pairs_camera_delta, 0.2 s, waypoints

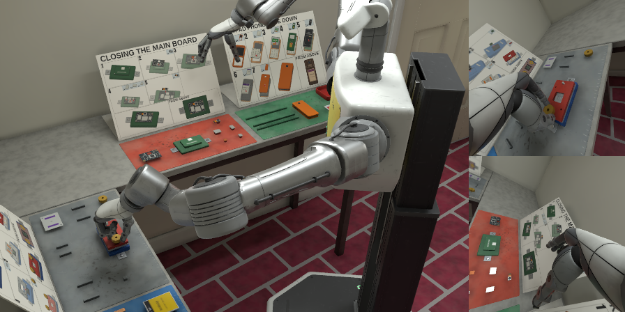R -50 -336 1946, -1 82 58, -100 -6 7, 104, tips 9 -10 133, 25 112 135, 7 113 135, -11 113 131. L -314 214 1497, -1 82 57, 98 10 -14, 8, tips 16 -33 134, 17 -69 134, 7 -47 73, -11 -44 65. Base. Camera 1096, 1 -81 -58

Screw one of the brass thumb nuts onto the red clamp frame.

R: position x=+0 y=+0 z=+0 rotation rx=+0.0 ry=+0.0 rz=-0.1 thumb thumb_x=+0 thumb_y=+0 thumb_z=+0 | L: position x=-1 y=+0 z=-1 rotation rx=+0.9 ry=+13.0 rz=+9.1 grip=-8 thumb thumb_x=+0 thumb_y=-10 thumb_z=-3 index index_x=+2 index_y=+10 index_z=-2 middle middle_x=+0 middle_y=+0 middle_z=-1 ring ring_x=+0 ring_y=+0 ring_z=-1 | base forward=+0 left=+0 turn_left=+0.0
